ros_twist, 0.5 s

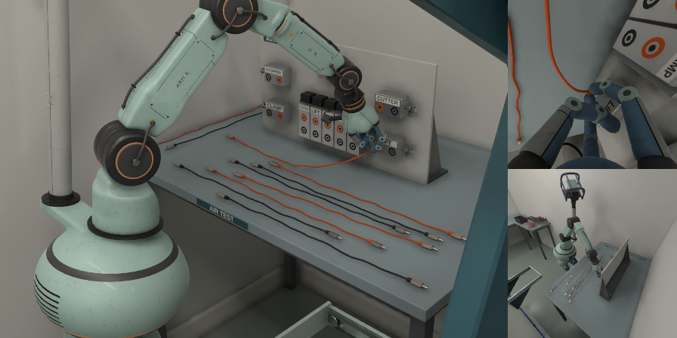R 604 -155 93, 42 -5 -90, 90 -9 43, 15, tips 0 28 100, 10 -2 142, -9 0 142. Base. Camera -645 -1114 778, 59 68 -43, 74 -67 -4

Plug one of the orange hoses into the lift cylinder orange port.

twist: {linear: {x: -0.011, y: 0.000, z: -0.002}, angular: {x: 0.00, y: 0.02, z: 0.00}}
gripper: {position: 0.001}
thumb: {thumb_x: 0.000, thumb_y: 0.000, thumb_z: -0.001}
index: {index_x: -0.002, index_y: 0.007, index_z: 0.001}
middle: {middle_x: 0.005, middle_y: 0.007, middle_z: 0.000}
cmd_vel: {linear: {x: 0.000, y: 0.000}, angular: {z: 0.000}}
